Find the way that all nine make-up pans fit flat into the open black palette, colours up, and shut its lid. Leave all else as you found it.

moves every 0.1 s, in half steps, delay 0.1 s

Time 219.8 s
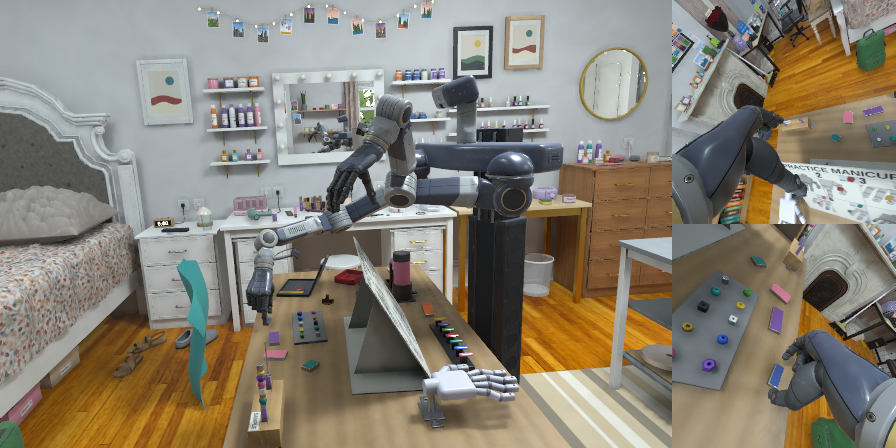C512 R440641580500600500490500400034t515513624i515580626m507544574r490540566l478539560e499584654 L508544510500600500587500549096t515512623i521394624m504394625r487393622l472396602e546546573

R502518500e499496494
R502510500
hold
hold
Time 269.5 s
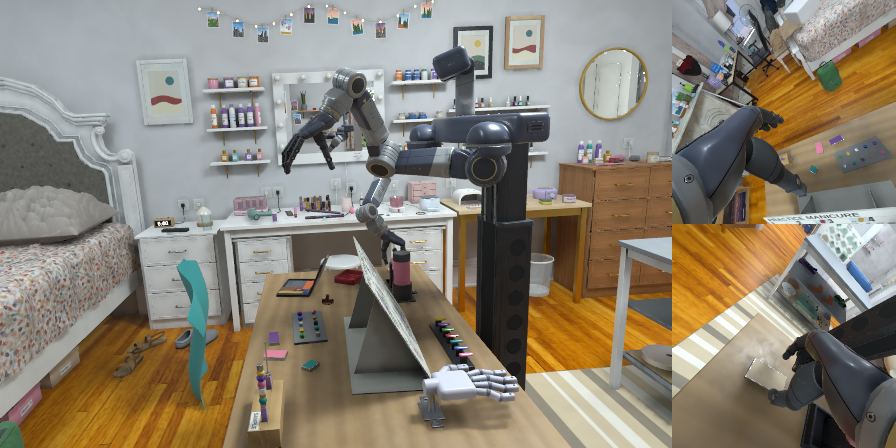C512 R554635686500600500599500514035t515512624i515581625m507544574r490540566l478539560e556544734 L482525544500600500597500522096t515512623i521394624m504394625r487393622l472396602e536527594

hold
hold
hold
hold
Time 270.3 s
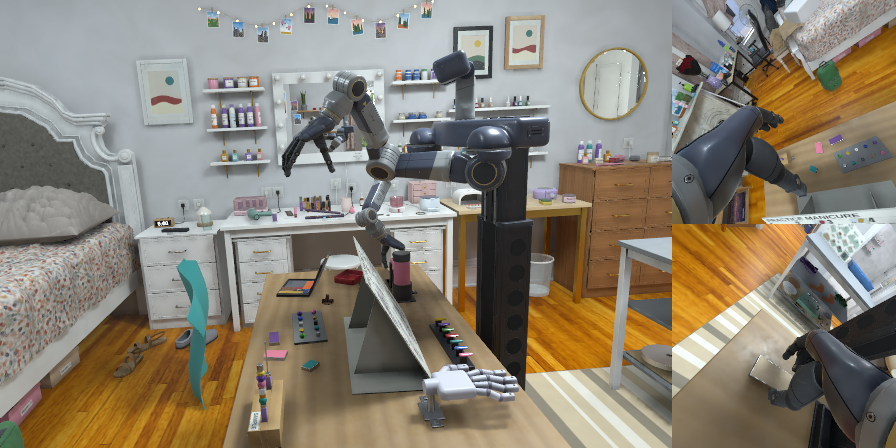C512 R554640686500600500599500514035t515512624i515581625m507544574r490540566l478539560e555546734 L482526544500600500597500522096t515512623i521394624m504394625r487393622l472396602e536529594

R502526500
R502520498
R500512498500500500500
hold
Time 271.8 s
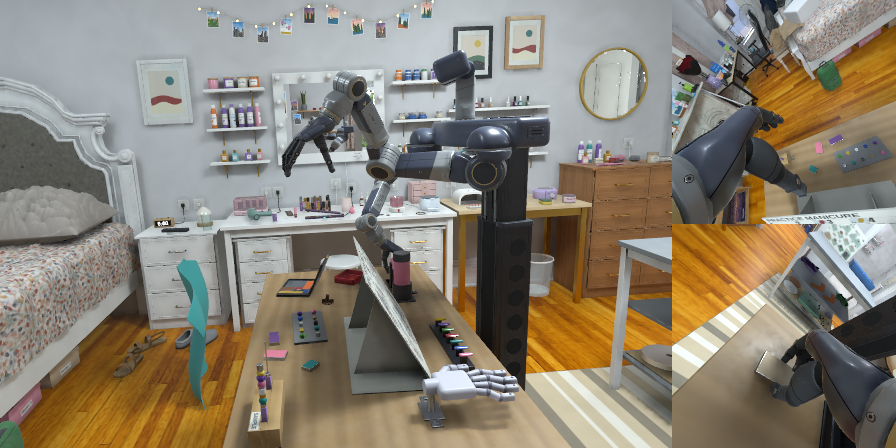C512 R554644686500600500599500514021t515522624i515572625m507544571r490540563l479540557e555550733 L482526544500600500597500522096t515512623i521394624m504394625r487393622l472396602e536529594

Rt500509498i501490498m500500497r500500497l500500498
Rm500500497r500500497l500500498
R502490500500502500500
R500470500500506500500m500500497r500501497l500501498
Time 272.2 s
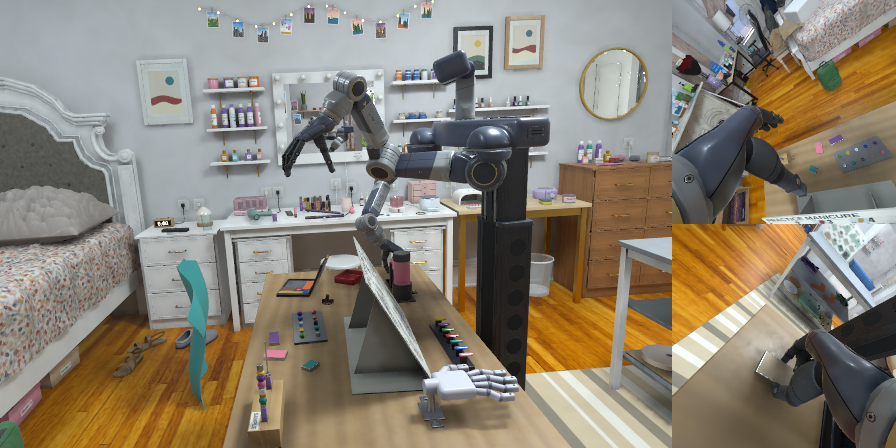C512 R554644686500600500599500514021t515522624i515572625m507544567r490540559l479540554e555550733 L482526544500600500597500522096t515512623i521394624m504394625r487393622l472396602e536529594

R487446505500516500500 L504502498
R466428514500530498500
R438430527498540498500m500501498r499501499l500501499
R411448538498546498500
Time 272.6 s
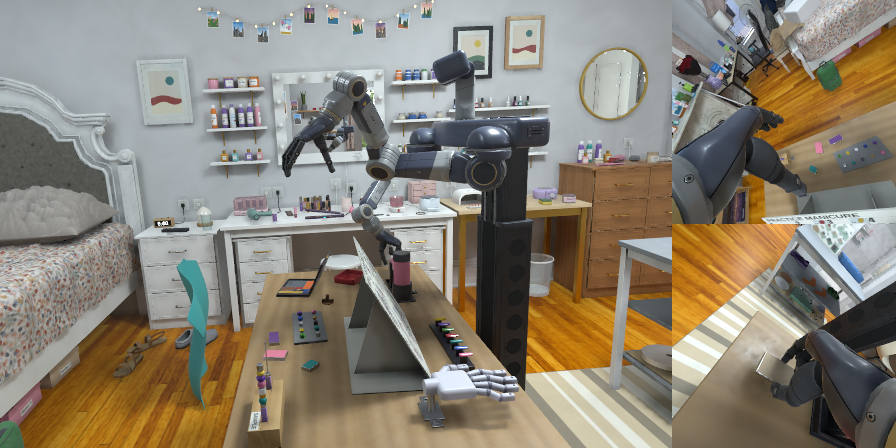C512 R550633688501600500600499502021t515522624i515572625m507544565r490541557l479541552e559543735 L482526544500600500597500522096t515512623i521394624m504394625r487393622l472396602e536529594

R392468544498548498500e486484496
R384482547498548498500r500502499l500501499e469498490
R382492545498548498500e463508488
R383498539498548498500e450518480
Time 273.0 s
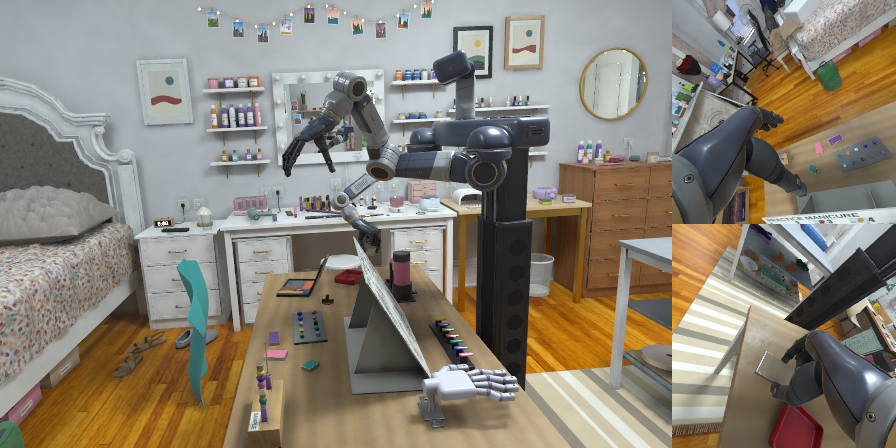C512 R528625698503600498594497467021t515522624i515572625m507545563r490542556l478542551e558540735 L482526544500600500597500522096t515512623i521394624m504394625r487393622l472396602e536529594

R380500524498548500500e441524473
R378502508498548500500e428524461
R381502482498548500500e427524455
R386502457498548500500e429522449
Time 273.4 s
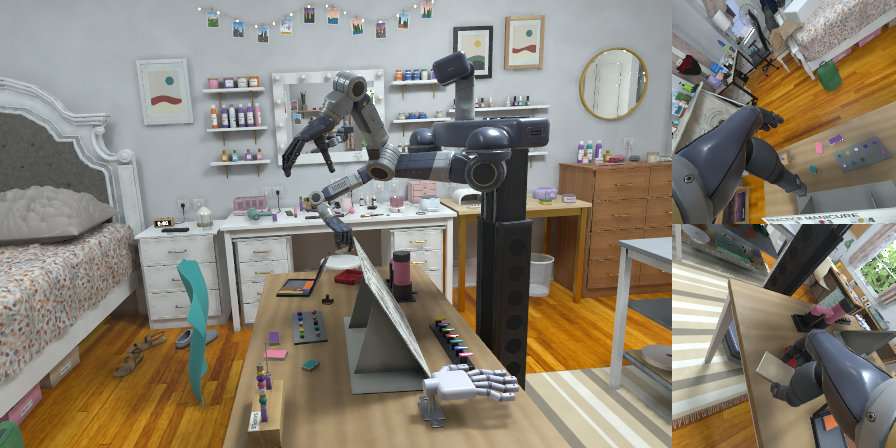C512 R501624704503600495576494435021t515522624i515572625m507545563r490543556l478542551e545545729 L482526544500600500597500522096t515512623i521394624m504394625r487393622l472396602e536529594

R397502434498548502500e443520455
R409500415498548502500e454514460
R423502402498548502500e467512468
R432502393498548502500e473512473
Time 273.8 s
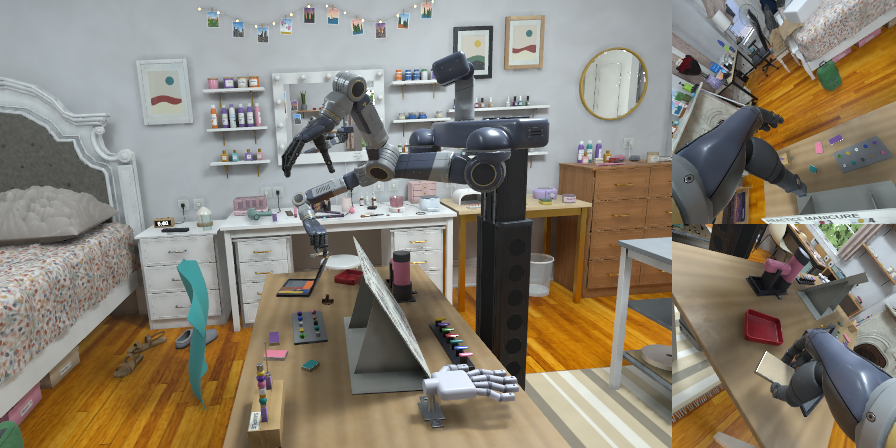C512 R478624691502600491548492413021t515522624i515572625m507545563r490543556l478542551e532551719 L482526544500600500597500522096t515512623i521394624m504394625r487393622l472396602e536529594

R436508390498548502500e479512475
R438518390498550502500e477516473
R445532399498548502500e485520474
R457550417498542504500e485532472
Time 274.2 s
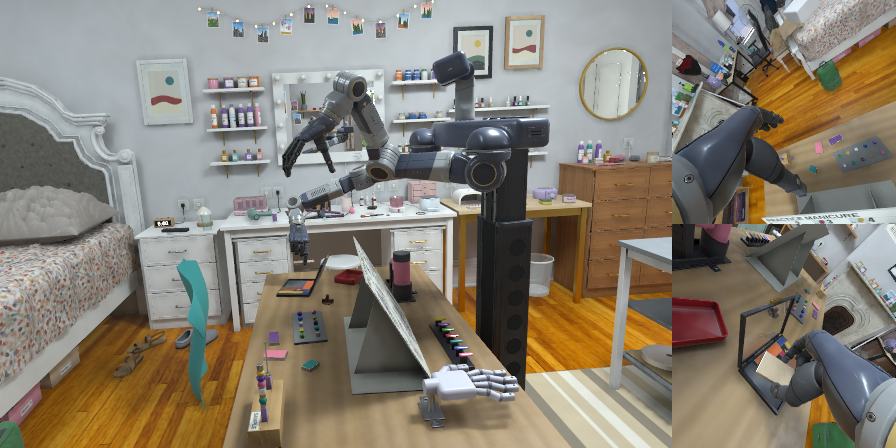C512 R461627665498599490509490401021t515522624i515572625m507545563r490543556l478542551e526555711 L482526544500600500597500522096t515512623i521394624m504394625r487393622l472396602e536529594

R473558440498534504500e496532479
R488552468498526504500e503526490
R497536488500516502500
R502518496
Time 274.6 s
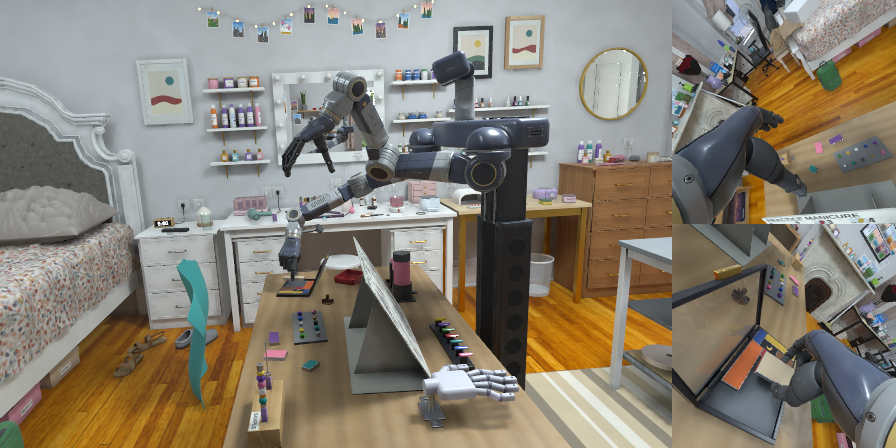C512 R455637655495599489488489401021t515522624i515572625m507545563r490543556l478542551e525561708 L482526544500600500597500522096t515512623i521394624m504394625r487393622l472396602e536529594

hold
R502502498500500502500
R502500498
hold
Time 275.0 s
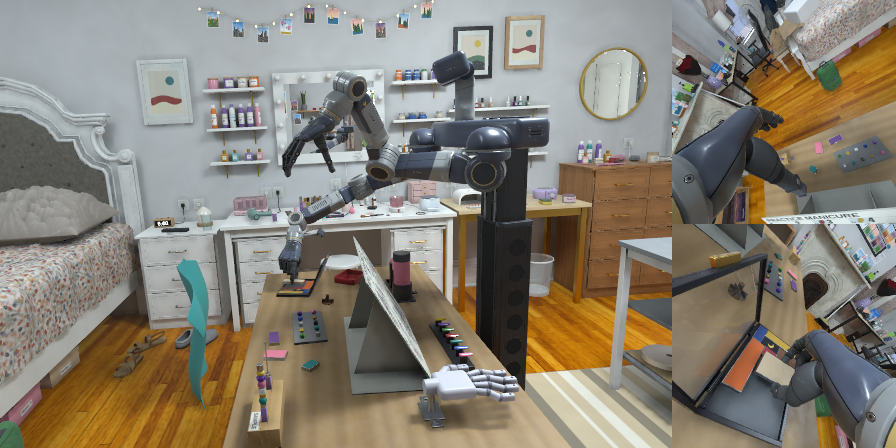C512 R455639655494599489485489402021t515522624i515572625m507545563r490543556l478542551e526562708 L482526544500600500597500522096t515512623i521394624m504394625r487393622l472396602e536529594

hold
hold
R500502500
R500506500
R500512498
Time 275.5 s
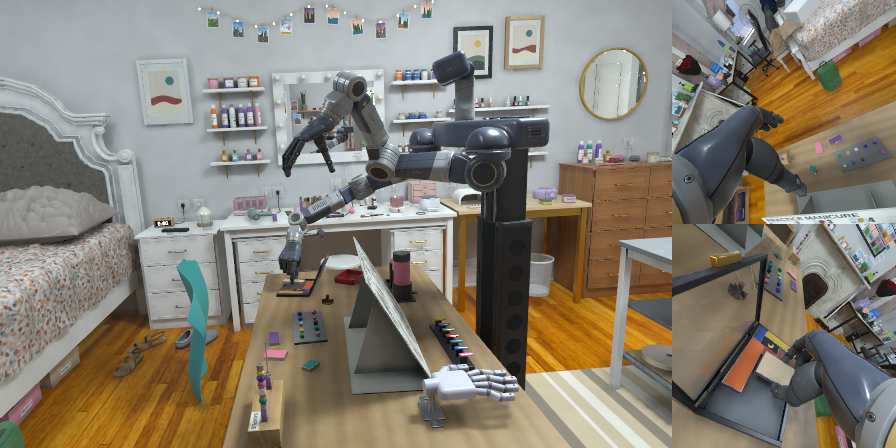C512 R455639655494599489485489402021t515522624i515572625m507545563r490543556l478542551e526562708 L482526544500600500597500522096t515512623i521394624m504394625r487393622l472396602e536529594

R502514498
R504510496
R506504497
hold
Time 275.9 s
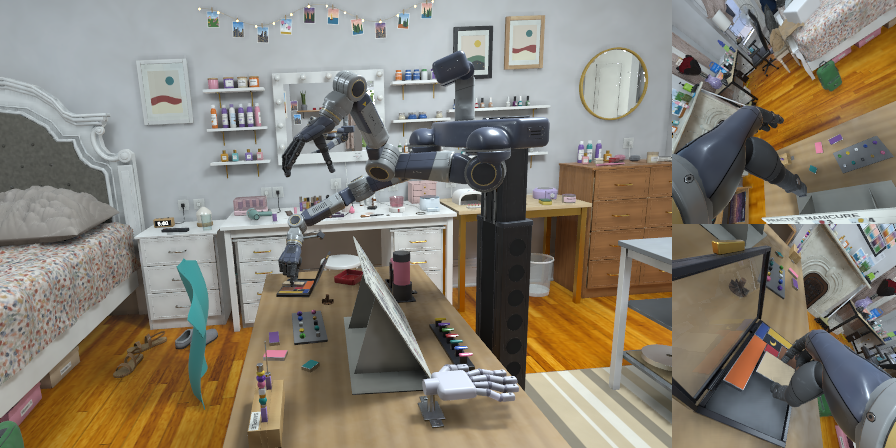C512 R455641655494599489485488402021t515522624i515572625m507545563r490543556l478542551e525564707 L482526544500600500597500522096t515512623i521394624m504394625r487393622l472396602e536529594

hold
hold
R502500498t501504499i501495499
Rt500501500i500499500
Rt500499500i500502500
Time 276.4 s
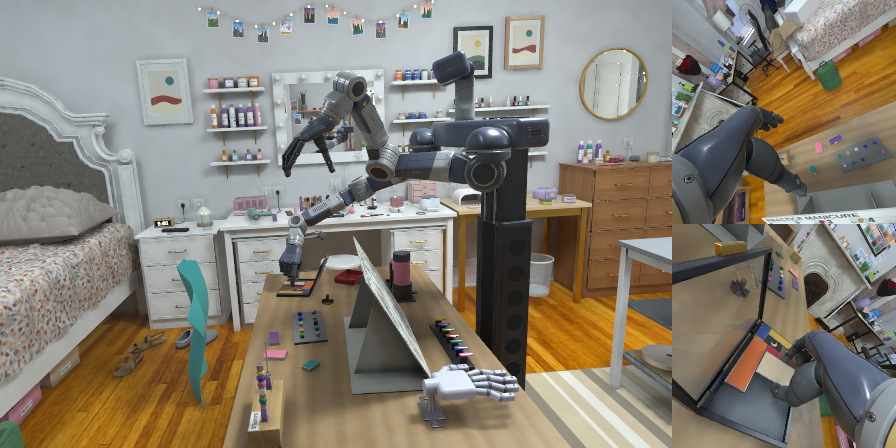C512 R455641655494599489485488402022t515521624i515572625m507545563r490543556l478542551e526564707 L482526544500600500597500522096t515512623i521394624m504394625r487393622l472396602e536529594

Rt500498500i500503500
Rt500498500
hold
Ri500501500m500499505r500499502l500500502
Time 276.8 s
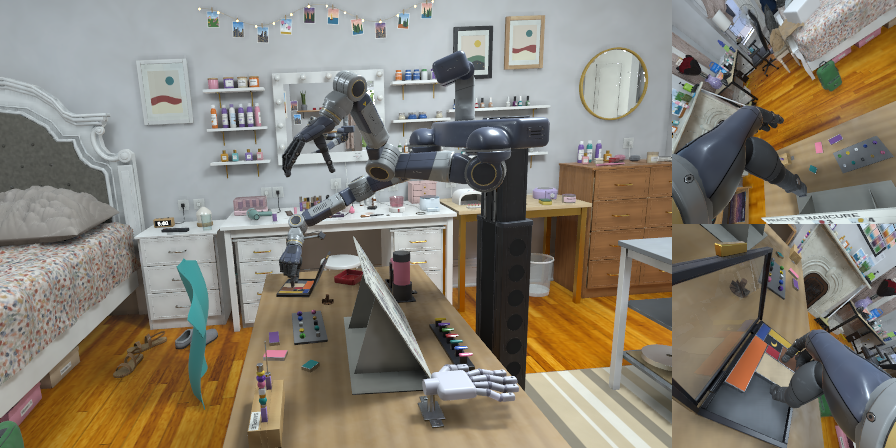C512 R455641655494599489485488402026t515519624i515575625m507545563r490543556l478542551e526564707 L482526544500600500597500522096t515512623i521394624m504394625r487393622l472396602e536529594

Rt500499500m500499506r500498506l501498505
Rm500500506r500498504l501497506
Rm500500506r500497504l500499503
Rm500500505r500498504l500500502
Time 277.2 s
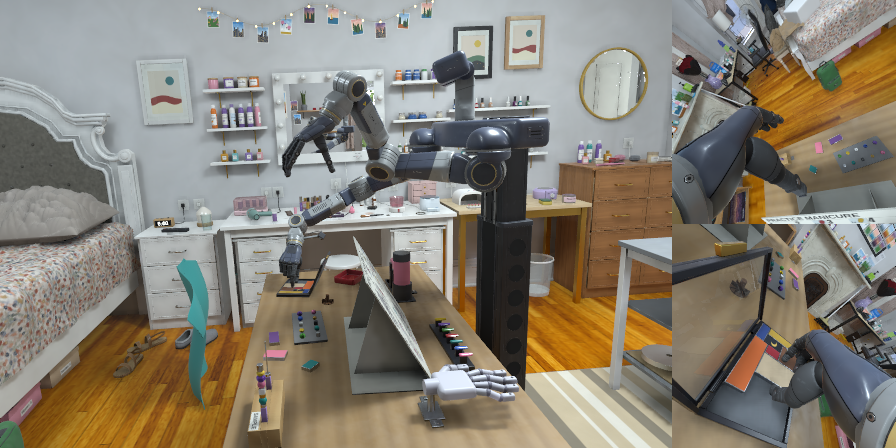C512 R455641655494599489485488402026t515518624i515576625m507544569r490541561l478540556e526564707 L482526544500600500597500522096t515512623i521394624m504394625r487393622l472396602e536529594

Rl500500502
hold
Rr500501502
Rl501500501e504514496
Re513530495
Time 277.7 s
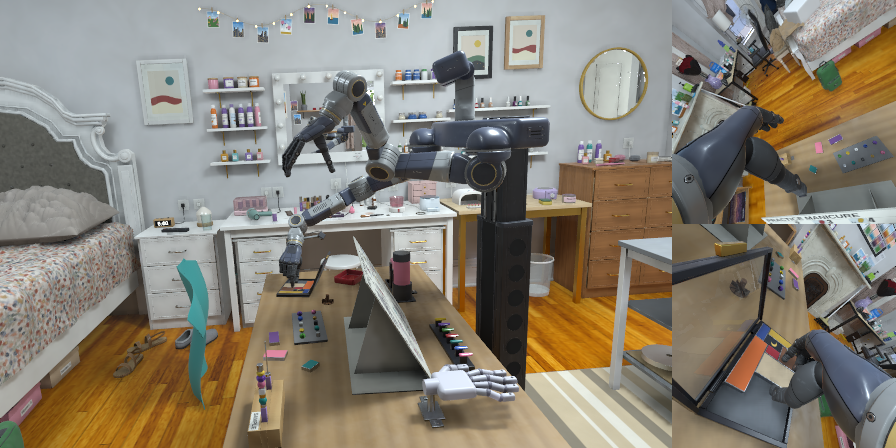C512 R455641655494599489485488402026t515518624i515576625m507544574r490539565l478540558e526564707 L482526544500600500597500522096t515512623i521394624m504394625r487393622l472396602e536529594

Rm500500501e513534493
Rl500499501e511534489
Re512532487
Re510530485
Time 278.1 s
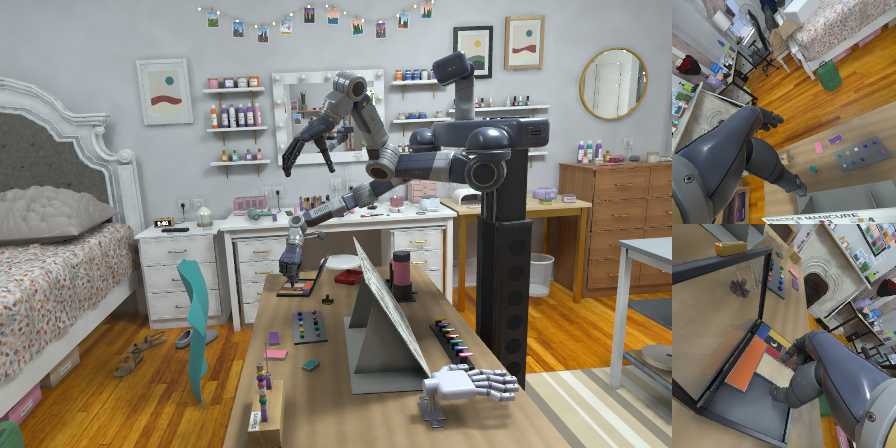C512 R455641655494599489485488402026t515518624i515576625m507544574r490540566l479540559e529571706 L482526544500600500597500522096t515512623i521394624m504394625r487393622l472396602e536529594

Re508530481
Re507530479
Re505528476
R502498498e505526478
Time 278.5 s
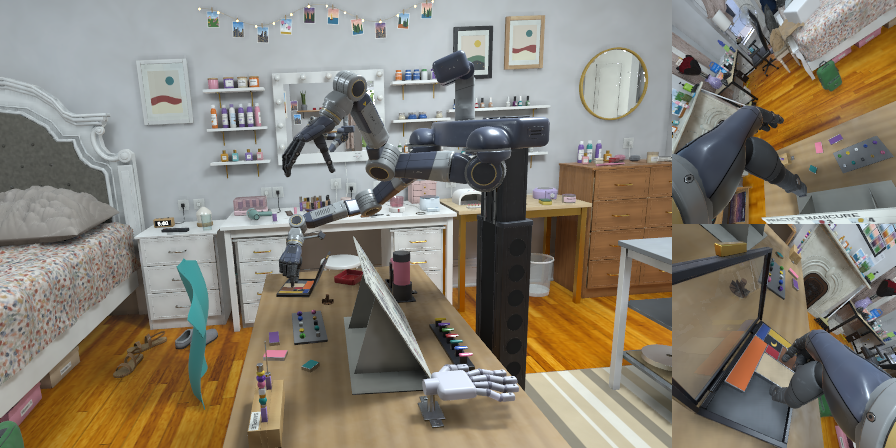C512 R455641655494599489485488402026t515518624i515576625m507544574r490540566l479539560e533581701 L482526544500600500597500522096t515512623i521394624m504394625r487393622l472396602e536529594

R502480498502502498500e505514489
R504454498502508498500
R504424500502518500500
R508404501504526498500
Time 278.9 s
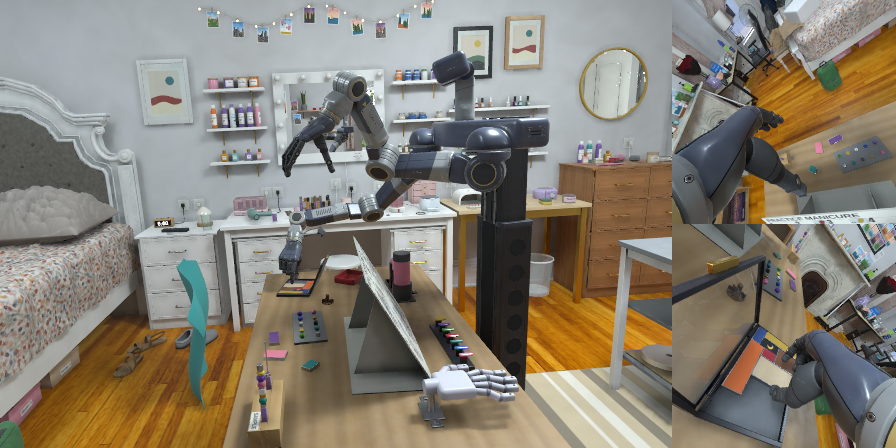C512 R455636655494599490482489402026t515518624i515576625m507544574r490540566l479539560e534583700 L482526544500600500597500522096t515512623i521394624m504394625r487393622l472396602e536529594

R516388502504532496500
R524382503502534496500e515474544
R533382508502536496500
R545386511505536495500
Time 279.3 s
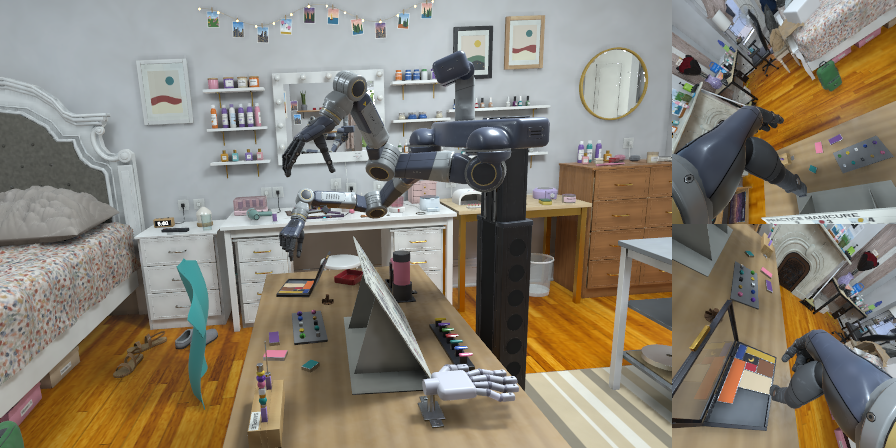C512 R459609656494600495457493410026t515518624i515576625m507544574r490540566l479539560e541579711 L482526544500600500597500522096t515512623i521394624m504394625r487393622l472396602e536529594

R559392515503536494500
R570400520503536494500e523468541
R584414526503534494500e531470542
R594430527501534494500e538476537
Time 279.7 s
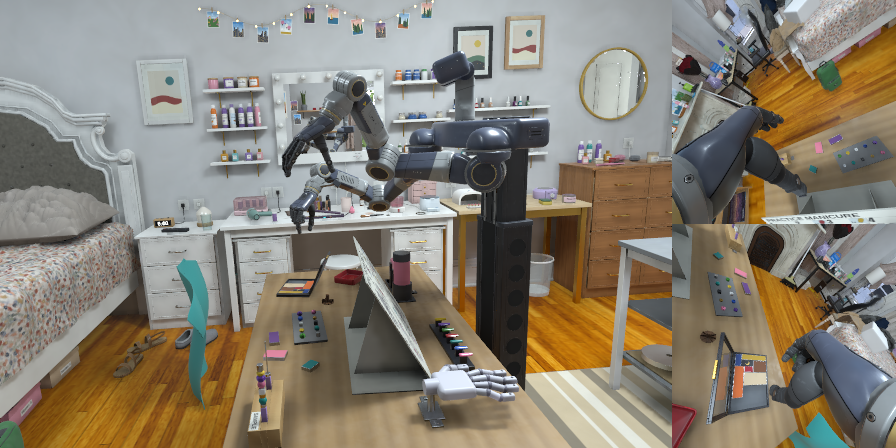C512 R470589660496600498437496423026t515518624i515576625m507544574r490540566l479539560e545575717 L482526544500600500597500522096t515512623i521394624m504394625r487393622l472396602e536529594

R595448529501532494500e544480535
R591462529503528494500e546476536
R572478520501522494500e535480526
R551490512500516496500e524488517
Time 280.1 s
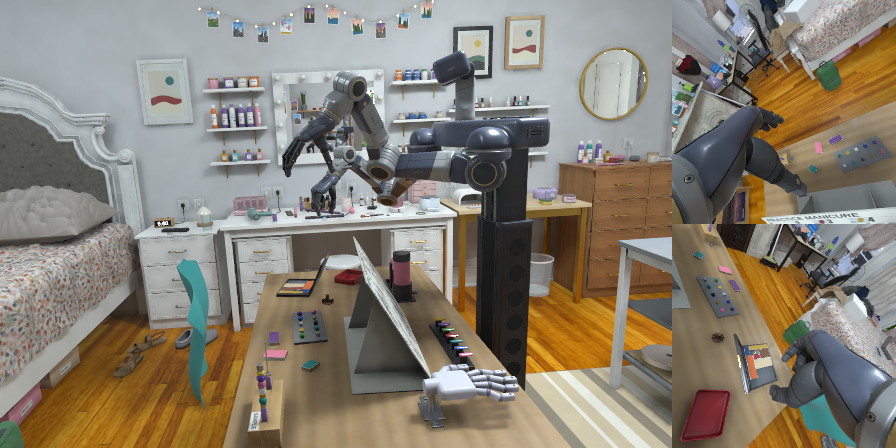C512 R492575667498600501419499442026t515518624i515576625m507544574r490540566l479539560e559571726 L482526544500600500597500522096t515512623i521394624m504394625r487393622l472396602e536529594

R526498505
R508500501
hold
hold
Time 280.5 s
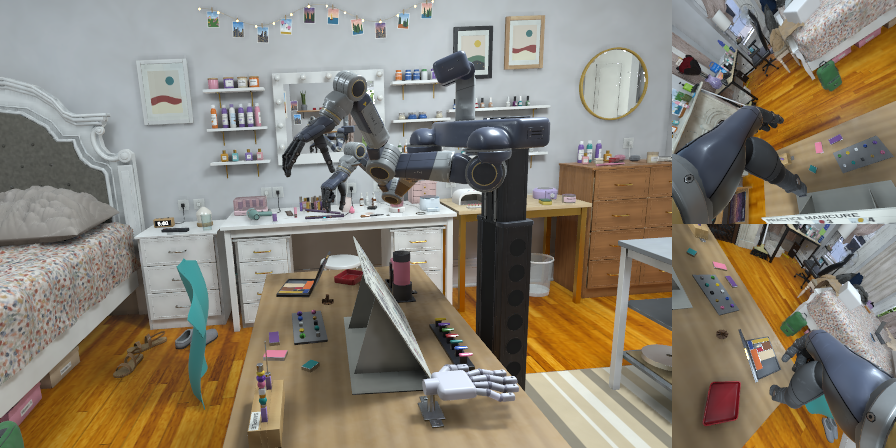C512 R496575668500600501416500446026t515518624i515576625m507544574r490540566l479539560e561571727 L482526544500600500597500522096t515512623i521394624m504394625r487393622l472396602e536529594

hold
B499504500
B497510500
R505500495500500500500 B495518500
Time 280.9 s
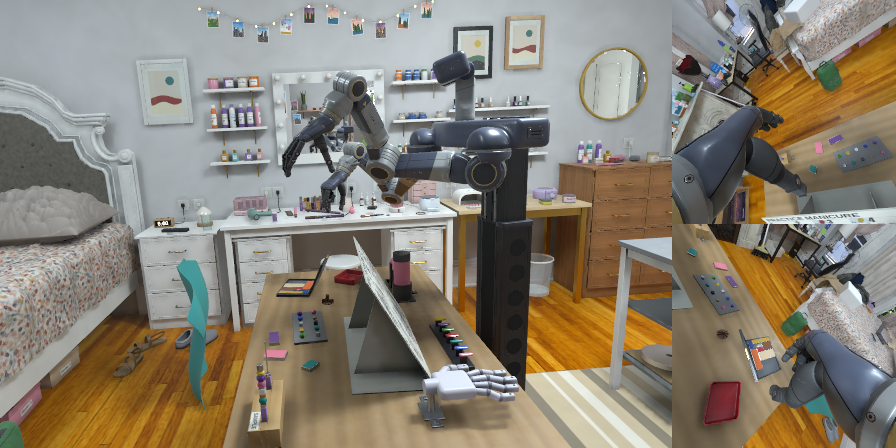C512 R496575668500600500416500446026t515518624i515576625m507544574r490540566l479539560e561571725 L482526544500600499597500522096t515512623i521394624m504394625r487393622l472396602e537529592

B494525501
B492532501
B490539501
B489545501
